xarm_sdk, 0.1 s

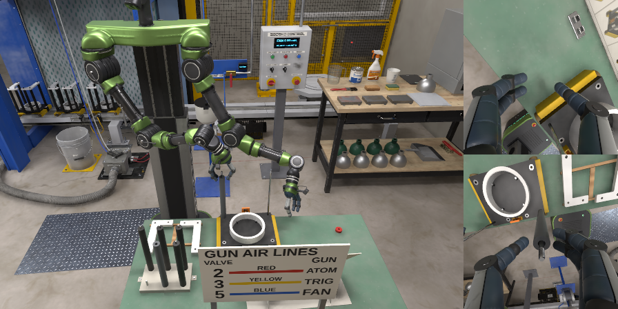R 396 333 310, -2 0 -100, -11 -99 0, 38, tips 0 -28 145, 12 27 146, -12 27 146. L 425 674 106, 32 9 -94, 77 -61 20, 43, tips 0 31 145, 12 -29 146, -12 -30 146. Base. Camera 1551 358 1221, -83 1 -56, 3 100 -2
right.set_servo_cartesian([396.0, 332.6, 310.3, 180.0, 0.9, -6.2])
right.set_gripper_position(253)
right.move_thumb(0.0, -27.8, 145.0)
right.move_index(11.5, 26.9, 146.4)
right.move_middle(-11.5, 26.8, 146.3)
left.set_servo_cartesian([424.7, 674.1, 106.0, 168.0, -15.1, 54.7])
left.set_gripper_position(291)
left.move_thumb(0.0, 30.8, 145.4)
left.move_index(11.5, -29.5, 146.4)
left.move_middle(-11.5, -29.6, 146.2)
base.move(0.0, 0.0, 0.0)

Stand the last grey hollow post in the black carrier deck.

right.set_servo_cartesian([400.5, 322.6, 358.3, 181.5, -0.2, -7.0])
right.move_thumb(0.0, -27.3, 145.0)
right.move_index(11.5, 27.2, 146.3)
left.set_servo_cartesian([424.7, 674.1, 106.1, 168.0, -15.1, 54.7])
left.set_gripper_position(294)
left.move_thumb(0.0, 30.8, 145.3)
left.move_index(11.5, -29.6, 146.3)
left.move_middle(-11.5, -29.9, 146.2)
base.move(0.0, -0.1, 0.0)
